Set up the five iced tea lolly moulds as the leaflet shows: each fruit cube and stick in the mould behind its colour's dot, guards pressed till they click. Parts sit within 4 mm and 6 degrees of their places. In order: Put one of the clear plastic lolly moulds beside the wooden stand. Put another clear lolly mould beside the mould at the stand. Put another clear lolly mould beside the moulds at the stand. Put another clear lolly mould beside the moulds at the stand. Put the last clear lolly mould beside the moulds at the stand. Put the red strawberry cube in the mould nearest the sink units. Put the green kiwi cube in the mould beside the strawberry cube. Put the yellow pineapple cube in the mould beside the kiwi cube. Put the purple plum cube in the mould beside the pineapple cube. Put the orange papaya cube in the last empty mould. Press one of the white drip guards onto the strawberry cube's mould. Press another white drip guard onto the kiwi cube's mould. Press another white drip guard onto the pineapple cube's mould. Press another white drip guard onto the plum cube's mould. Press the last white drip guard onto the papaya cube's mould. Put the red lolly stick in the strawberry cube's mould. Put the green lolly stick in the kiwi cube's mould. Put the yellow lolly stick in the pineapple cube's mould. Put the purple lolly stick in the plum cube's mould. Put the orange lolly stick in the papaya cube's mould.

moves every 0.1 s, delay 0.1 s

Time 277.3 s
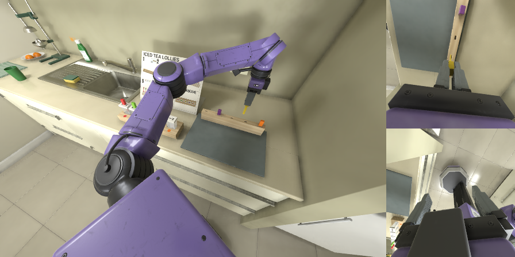C550 R592564236500600500515500401094e606541160 L564595366500600500538500592012e484554345 E546550

L467499503
L451499504
L437499505
L429499506e433509506
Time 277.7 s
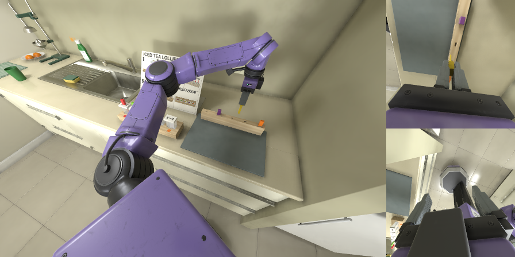C550 R592564236500600500515501401094e605541160 L558595367500600501538499592012e475555347 E546550

L424499506
L423499506
L422499505
L422499506
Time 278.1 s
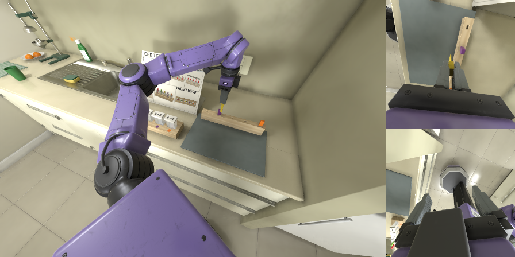C550 R592564236500600500515500401094e606541159 L533594369501600501538499592012e453557348 E546550

L422500506
L422500506
L422500505
L422499506
